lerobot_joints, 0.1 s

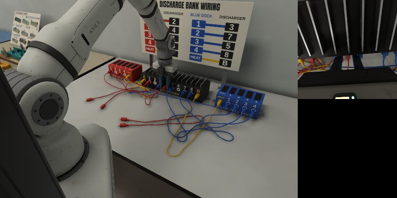R joints 41 57 83 0 41 4, 528 -411 811, 0 0 -100, -71 -70 0, 26. Torso joints 533. Base. Camera -309 -173 1316, 82 -15 -56, -21 -98 -4
{"j1.pos": 41.2, "j2.pos": 56.6, "j3.pos": 82.9, "j4.pos": -0.1, "j5.pos": 40.7, "j6.pos": 4.4, "grip.pos": 24, "t1.pos": 532.9, "forward.pos": 0.0, "left.pos": 0.0, "turn_left.pos": 0.0}

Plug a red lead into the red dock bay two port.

{"j1.pos": 41.1, "j2.pos": 54.5, "j3.pos": 84.5, "j4.pos": -0.1, "j5.pos": 41.3, "j6.pos": 4.5, "grip.pos": 24, "t1.pos": 533.0, "forward.pos": -0.2, "left.pos": 0.0, "turn_left.pos": 0.0}
